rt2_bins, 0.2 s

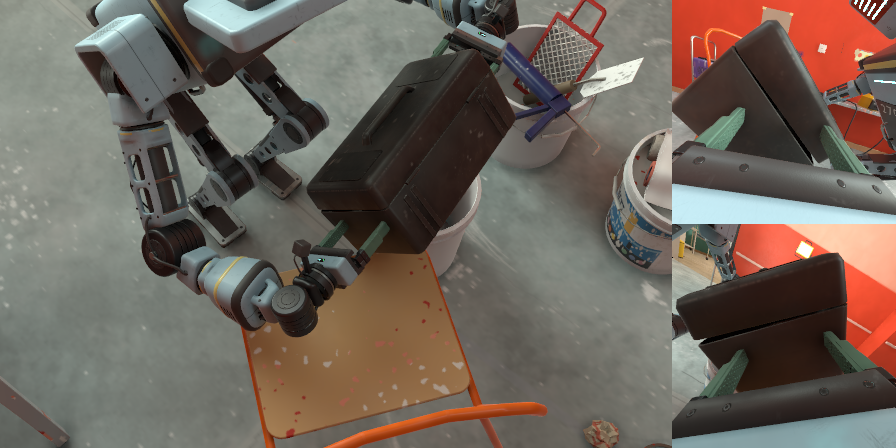R 597 -126 712, -17 98 -4, 73 15 66, 106. L 480 280 716, 20 -98 4, -98 -20 2, 105. Camera 1070 -650 1975, -35 34 -87, 71 71 -1

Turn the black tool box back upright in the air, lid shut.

0 126 127 126 126 155 127 12 129 127 133 128 150 127 12
